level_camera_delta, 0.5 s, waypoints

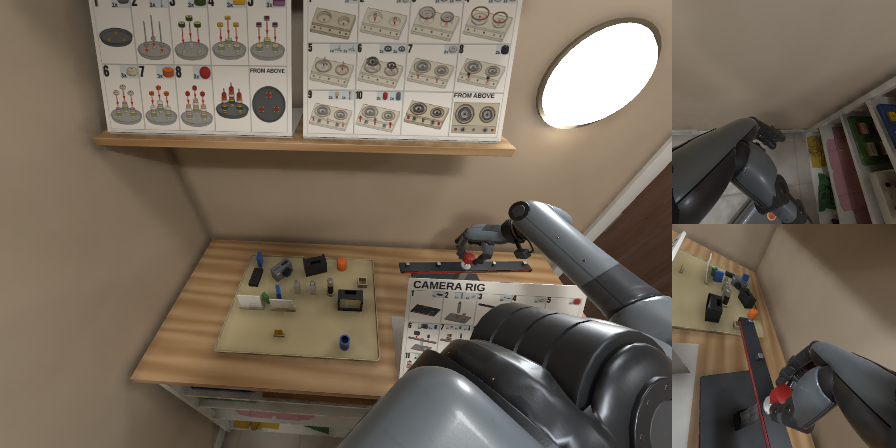R 393 575 494, 1 100 0, -69 0 72, 23, tips 17 25 123, 25 64 125, 6 67 124, -13 42 57. L -358 929 -129, 41 60 69, 81 -59 3, 96, tips 17 13 122, 29 -106 123, 6 -107 125, -18 -107 121. Base. Head -40 42. Camera 1655, 0 67 74, 100 0 0

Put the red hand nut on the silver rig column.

R503503500500501500485t501513497i499493498m500495498r500500500 L500500500 B500500500
